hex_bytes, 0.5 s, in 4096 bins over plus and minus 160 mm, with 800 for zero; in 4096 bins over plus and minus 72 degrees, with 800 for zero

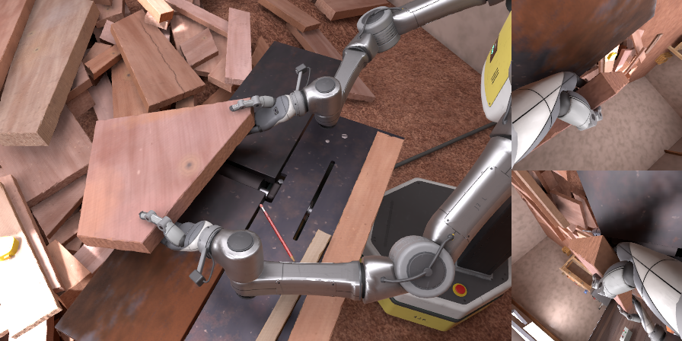R -55 728 753, -87 -44 -24, -45 89 0, 53, tips 21 62 123, 22 132 125, 4 130 130, -13 123 129. L -232 743 460, -79 -41 46, 35 -91 -23, 55, tips 21 -57 124, 26 -128 128, 7 -129 130, -12 -125 126. Camera 1678, 0 79 61, 100 0 0

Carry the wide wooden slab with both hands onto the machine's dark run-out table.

9D26EB61981481C7E9A328008008008008008008008008008008008005358227E57FA7E77FA9D6800800800800800800800800800800800800
